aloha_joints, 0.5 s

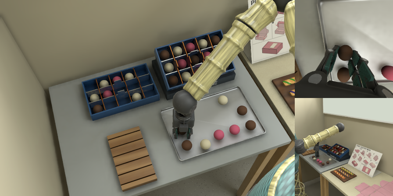R joints 115 36 49 129 -89 -57 133, 550 -100 890, 1 0 -100, -74 -67 -1, 38. Torso joints 663. Base. Camera 180 387 2100, 41 -35 -84, -72 -69 -6
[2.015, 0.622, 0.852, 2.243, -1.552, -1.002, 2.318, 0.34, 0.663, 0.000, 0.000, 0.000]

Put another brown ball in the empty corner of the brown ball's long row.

[2.054, 0.633, 0.871, 2.252, -1.502, -1.024, 2.313, 0.31, 0.662, 0.000, 0.000, 0.000]
